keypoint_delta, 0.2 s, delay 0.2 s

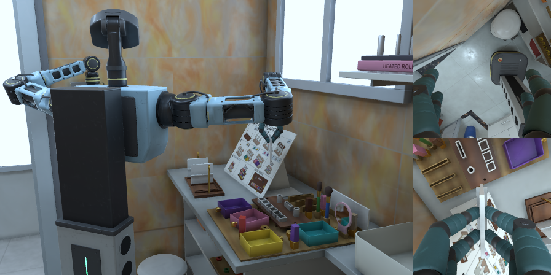R 244 307 1372, 0 100 0, -99 0 12, 0, tips 19 -8 130, 19 8 131, -19 8 131, -19 -8 131. L -495 239 1588, 0 100 0, 93 0 -36, 112, tips 19 66 131, 19 -66 131, -19 -66 131, -19 66 131. Base. Camera 568, 0 21 98, 100 1 0

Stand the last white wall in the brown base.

R400499575491500511504500490t500511495i500480489m500482491r500520489 L500500500500500500500500500 B500500500
